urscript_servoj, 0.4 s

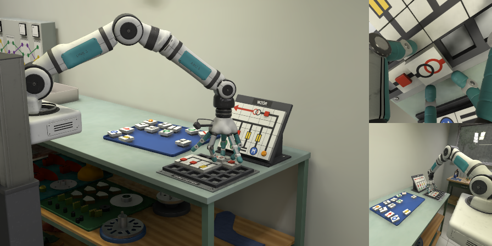R joints 35 56 72 -5 54 -33, 578 -388 902, -8 -4 -100, 100 2 -8, 65, tips 0 -41 146, 111 -36 131, 24 32 146, -23 33 146, -112 -36 130. Torso joints 744. Base. Camera -881 -1652 1574, 68 68 -27, 70 -71 -1
servoj([0.6154, 0.9826, 1.2599, -0.0916, 0.9433, -0.5785])
rq_move(150)
set_thumb([0.000, -0.041, 0.146])
set_index([0.111, -0.036, 0.131])
set_middle([0.024, 0.032, 0.146])
set_ring([-0.023, 0.033, 0.146])
set_little([-0.112, -0.036, 0.130])
set_torso([0.744])
set_base([0.000, 0.000, 0.0000])

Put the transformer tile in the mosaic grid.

servoj([0.6439, 0.9122, 1.3287, -0.0173, 0.9015, -0.6426])
rq_move(193)
set_thumb([0.000, -0.028, 0.146])
set_index([0.113, -0.037, 0.130])
set_middle([0.014, 0.021, 0.146])
set_ring([-0.014, 0.020, 0.146])
set_little([-0.112, -0.037, 0.129])
set_base([0.000, 0.000, -0.0001])
